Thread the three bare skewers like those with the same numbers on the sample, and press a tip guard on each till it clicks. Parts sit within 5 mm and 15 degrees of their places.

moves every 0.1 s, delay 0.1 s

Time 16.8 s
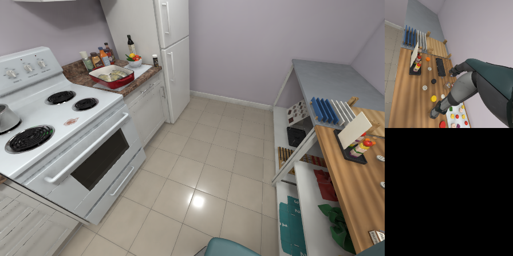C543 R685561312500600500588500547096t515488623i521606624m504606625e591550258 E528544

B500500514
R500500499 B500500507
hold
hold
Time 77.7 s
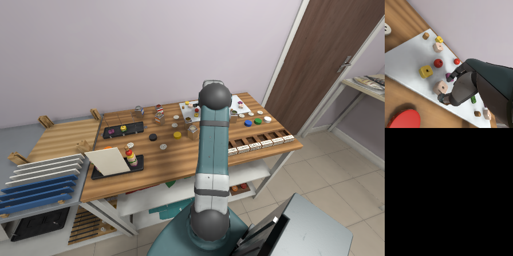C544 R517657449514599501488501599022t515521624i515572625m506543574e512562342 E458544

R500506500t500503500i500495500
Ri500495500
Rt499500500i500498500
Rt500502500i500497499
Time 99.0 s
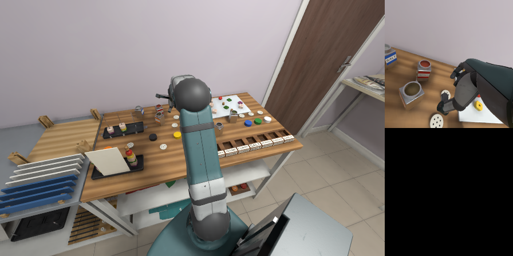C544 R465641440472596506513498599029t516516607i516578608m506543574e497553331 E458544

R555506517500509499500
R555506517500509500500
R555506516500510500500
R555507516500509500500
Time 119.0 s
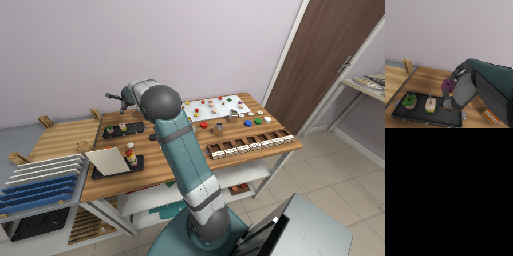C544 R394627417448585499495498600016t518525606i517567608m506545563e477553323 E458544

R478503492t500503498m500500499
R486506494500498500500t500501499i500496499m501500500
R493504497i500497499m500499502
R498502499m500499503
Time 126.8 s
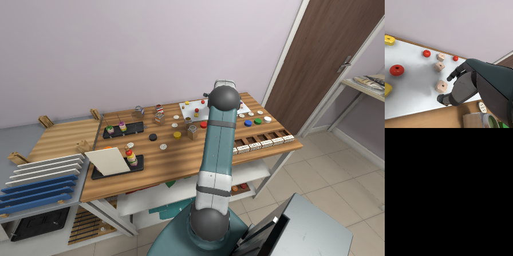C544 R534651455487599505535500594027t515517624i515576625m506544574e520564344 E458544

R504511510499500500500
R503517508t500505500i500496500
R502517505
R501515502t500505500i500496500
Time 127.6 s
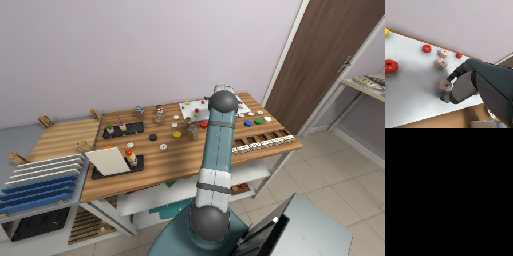C544 R536660459487599504535500594017t515525625i515570625m506544574e521571349 E458544

Rt500502500i500499500
Rt500506499i500495499m500500498
Rt500508498i501491498m500500497
Rm500500497
Rt500510498i501490498m500500497
Rm500500497
R500496500m500500497
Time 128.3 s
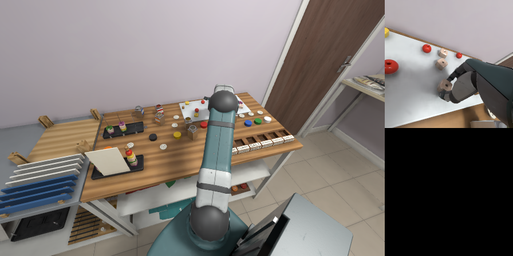C544 R536660459487599504535500594014t515527625i516568625m506544571e521571349 E458544

R499488500m500500497
R493479498
R482471494500498500500m500500497
R468471490500495500500
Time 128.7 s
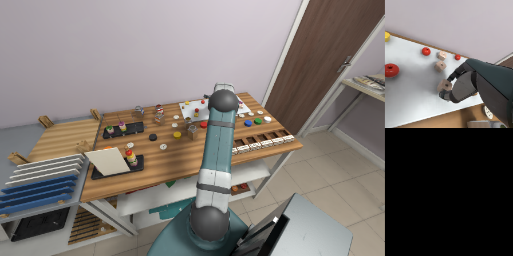C544 R534654458487599505535500594013t515527625i515568625m506544567e519567346 E458544

R456475487500493500500m500500497
R449482485500492500500
R447486485500492500500
R446488485499491500500m500501499
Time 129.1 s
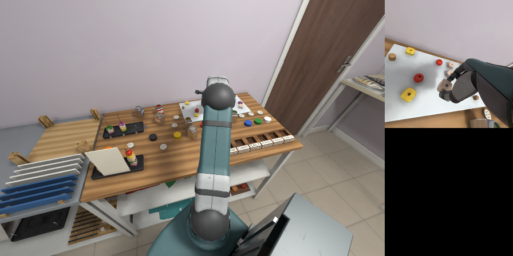C544 R518645453487599504527500596013t515527625i515568625m506544564e514560341 E458544

R445489485499491500500
R444490484500491500500
R444490484500491500500
R444490484499491500500
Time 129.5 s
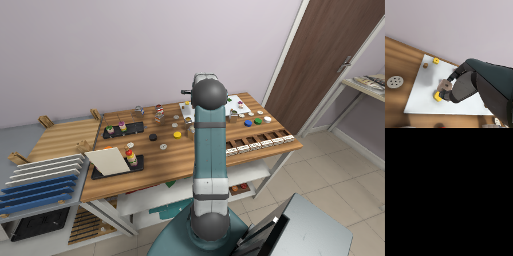C544 R496640446487599502513500599014t515527625i515568625m506545563e506555334 E458544

R444490484499491500500
R444490484500490500500
R444489484500490500500
R444490484500490500500
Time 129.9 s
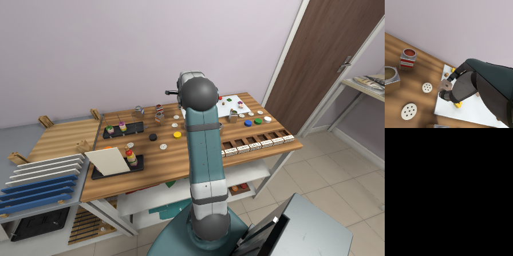C544 R473636439487599500499500600014t515527625i515568625m506545563e499552330 E458544

R444490484500491501500
R444490484500491501500
R444489483500490500500
R444490483500490500500
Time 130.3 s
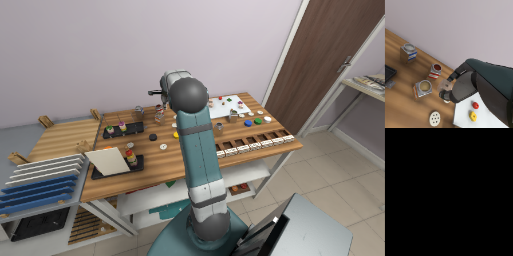C544 R450631433486599498485500599014t515527625i515568625m506545563e492551327 E458544

R444490484500490500500
R444491483500491500500
R444490483500491500500
R445490483500491500500
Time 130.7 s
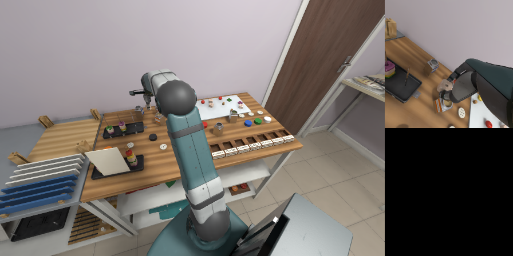C544 R427627426487599496471500596014t515527625i515568625m506545563e485552326 E458544

R445490483500491500500
R447491484500492501500
R452492485500493501500
R459494487500494500500
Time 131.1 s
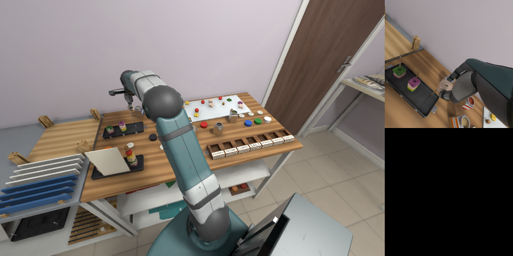C544 R404623419488599494458501591014t515527625i515568625m506545563e476556326 E458544

R465498489500494500500
R473502492500496500500
R482504494500498501500
R490505496500499501500
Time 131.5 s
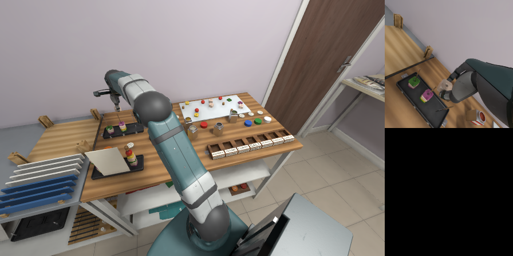C544 R389622414489599492451501587014t515527625i515568625m506545563e469561327 E458544

R496503498
hold
hold
R500500500
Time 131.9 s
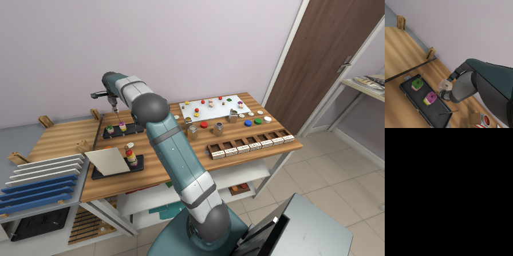C544 R387623413488599493450501587014t515527625i515568625m506545563e468562327 E458544

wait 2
R500504500501499500500
R500509500502499501500
R500510500
R501510500
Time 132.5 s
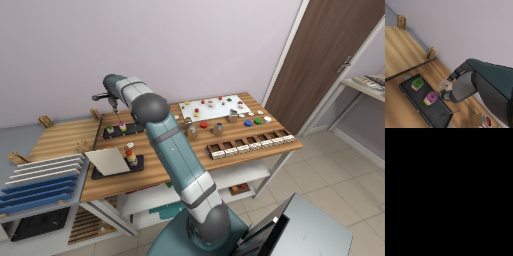C544 R387626413488599494449499586014t515527625i515568625m506545563e468561327 E458544

R501515500
R500519500500501500500
R500521500498504502500
R501520500497507505500
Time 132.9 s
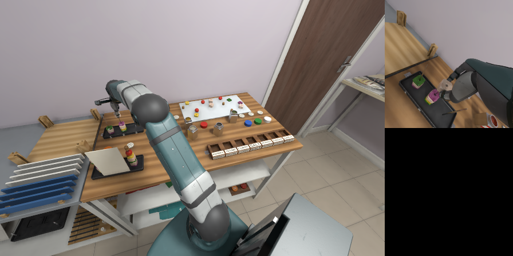C544 R387633413487599494450499587014t515527625i515568625m506545563e468562328 E458544

R502521500497510507500
R502521500497512509500
R502519501497510508500
R502514500498507506500t501507498i501493498
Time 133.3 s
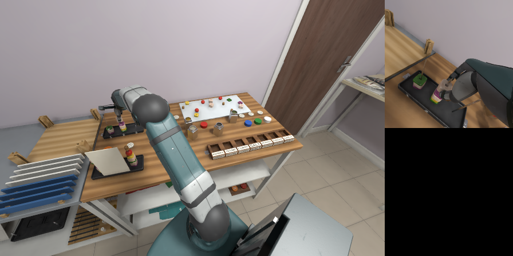C544 R387642413475596492464499593014t515527625i515568625m506545563e468563328 E458544

R501508500499504503500t500502500i500498500
R501503500499502501500t500499500i500501500
Rt500497500i500503500
R500500500t500495500i500505500
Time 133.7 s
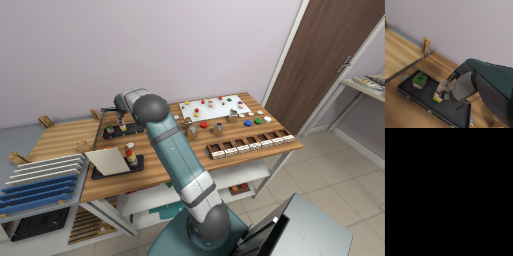C544 R387645413471595491469499595016t515526625i515570625m506545563e468563329 E458544

Rt500491500i500507500m500499505
Rt500494500i500504500m500498507
Ri500501500m500498508
R500498500i501500500m500500506
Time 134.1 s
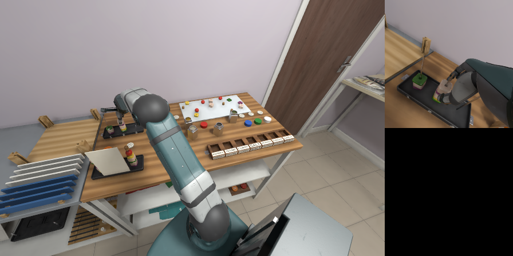C544 R387645413471595491469499595026t515519625i515576625m506543568e468563329 E458544

R500492500i501500500m500501504
R500483500i500501500
R500469500i499500500
R501461501m500500501
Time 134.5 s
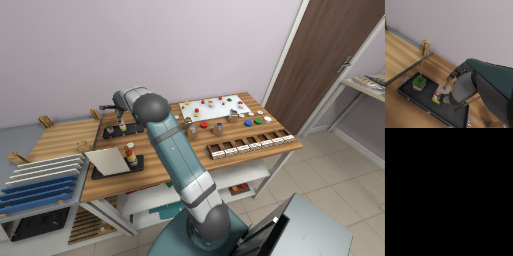C544 R387639413471595491469499595026t515518625i516576625m506544573e468562328 E458544

R506462503500501501500
R513471506500503501500
R526482514500506501500
R539493521499509501500
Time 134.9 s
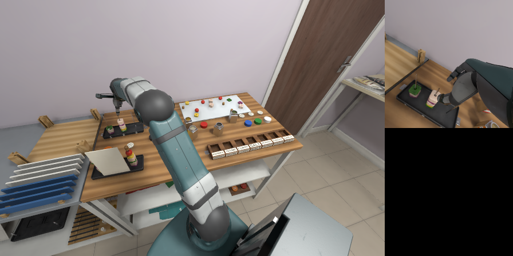C544 R391625415470595492472499596026t515518625i515575625m506544574e472558325 E458544

R546501525500510502500
R548507526500510502500
R549510526500511501500
R549511527499511501500
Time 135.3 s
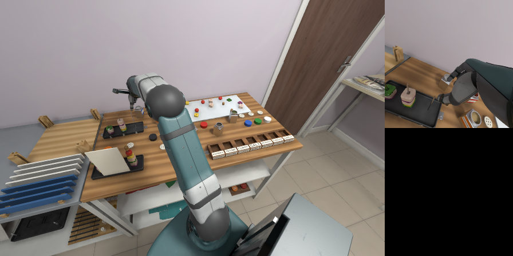C544 R410626426466594497486498599026t515518625i515575625m506544574e479555326 E458544

R549511527500510501500
R549512526500510501500
R549512526500511502500
R548512526500511502500
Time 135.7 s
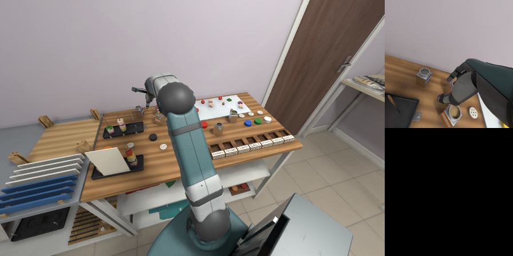C544 R432632439464593502504499600026t515518625i515575625m506544574e486556331 E458544

R549512526500510501500
R549512526500510501500
R549512526501510502500
R549511526501510502500
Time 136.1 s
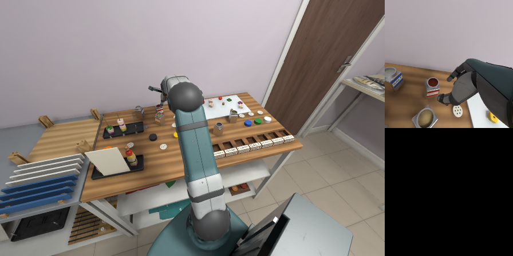C544 R450636448462592507518499598026t515518625i515575625m506544574e491558335 E458544

R549512526500510501500
R549512526500510501500
R549512526501510502500
R549511526501510502500
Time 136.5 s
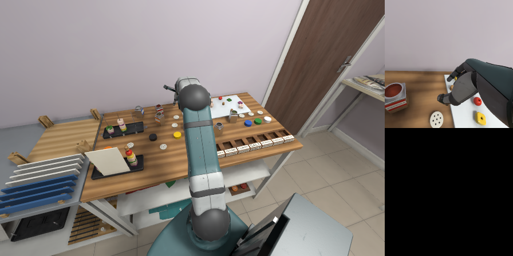C544 R470641460462591513532500595026t515518625i515575625m506544574e497563342 E458544

R549511525501509501500
R548512525501509501500
R548512526501509502500
R548512525501509502500
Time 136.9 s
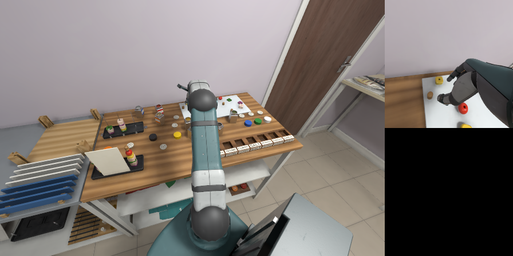C544 R492647472462590520546500589026t515518625i515575625m506544574e505573351 E458544

R547511524501508501500
R543510522501507501500
R535508518501506501500
R525506513501504501500
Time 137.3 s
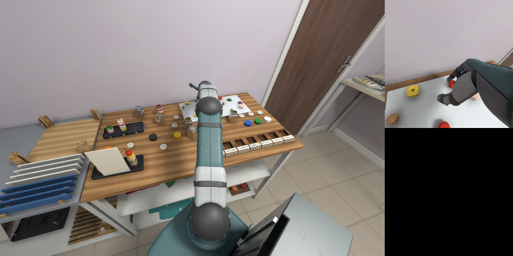C544 R508651481462589524555501584026t515518625i515575625m506544574e510582356 E458544

R514503506501502500500
R506501502501501500500
hold
hold
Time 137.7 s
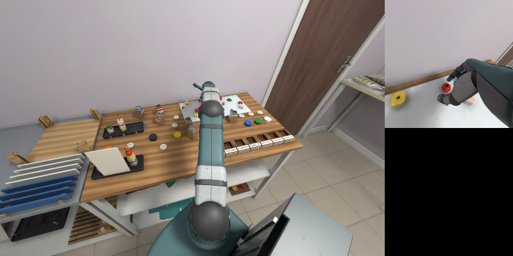C544 R513652484463589526557500582026t515518625i515575625m506544574e513587359 E458544

hold
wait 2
R502494503
R505490507
R506492508500501500500
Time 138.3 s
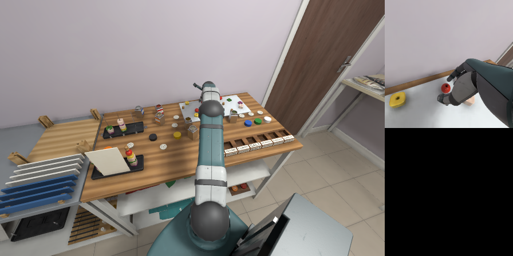C544 R514650485463589526557500582026t515518625i515575625m506544574e514589359 E458544

R506498508
R504511506
R502523503t500506500i500495500
R501526501500500500500
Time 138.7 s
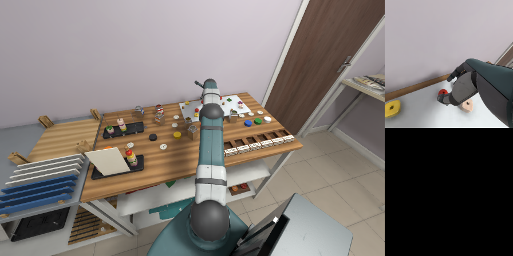C544 R516651488463589526558500581026t515518625i515575625m506544574e514593361 E458544

R500522500t500506500i500495500
R500513500t500505500i500495500
R500506500t500505500i500495500
Rt500505500i500495500
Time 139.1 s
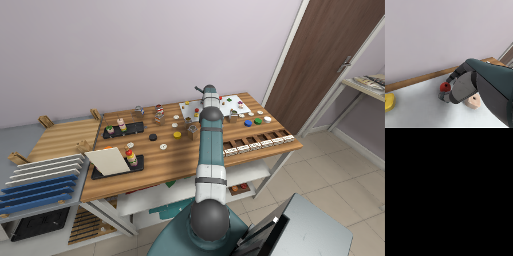C544 R516660488463589526558500581016t515525625i515569626m507544574e515597362 E458544

Rt500503499i501497499
Rt500506498i501493498m500500498
Rt500509497i501491497m500500497
Rm500500497
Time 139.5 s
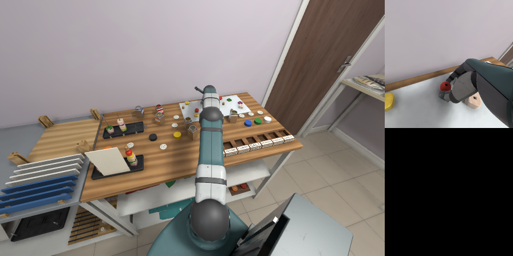C544 R516660488463589526558500581014t515526625i515568625m507544574e515597362 E458544

R500500500t501509498m500500497
R500499500t501509498i501492499m500500497
R500493500m500500497
R498486499m500500497
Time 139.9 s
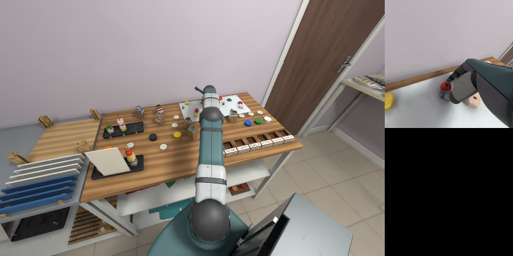C544 R516660488463589526558500581013t515527624i515567625m507544570e515598362 E458544

R491482495500499500500
R481481489500497500500i501492498m500500497
R468481482500496500500
R459483476500494500500m500500497
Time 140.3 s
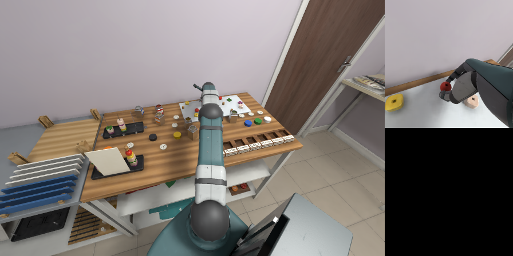C544 R511652485462589526556500583013t515527624i515567625m507544566e511586358 E458544

R454486474500493500500
R452487473499493500500
R452488473499493500500m500501499
R452488473500493500500
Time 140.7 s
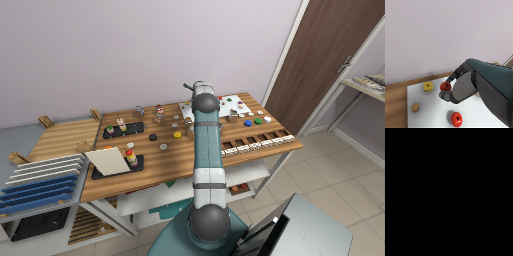C544 R494647475460589523549500587013t515527624i515567625m507544564e506575352 E458544

R452488474500492500500
R451488474499492500500
R451488473499492500500
R451488473499492500500
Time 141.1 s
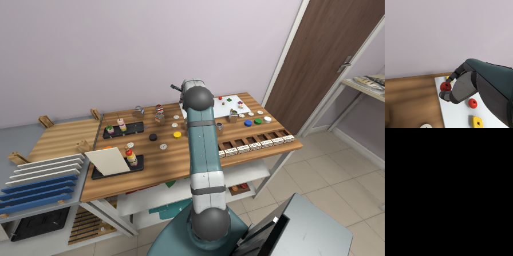C544 R471641462458589517538500593013t515527624i515567625m507545563e497563342 E458544

R452488473500492500500
R452488474500492500500
R451487474500492500500
R451487473499492500500
